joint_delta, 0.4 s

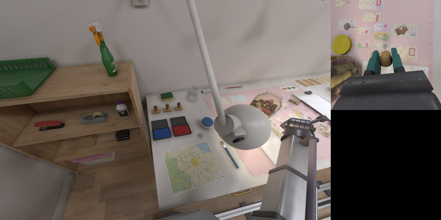R joints -37 135 140 -24 -48 -146, 722 431 85, 71 15 -68, 21 -98 0, 28. Torso joints 492. Base. Camera -30 247 619, 12 65 -75, 98 -19 0

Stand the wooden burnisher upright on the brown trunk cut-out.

R525512512506494499472 T499 B500500500
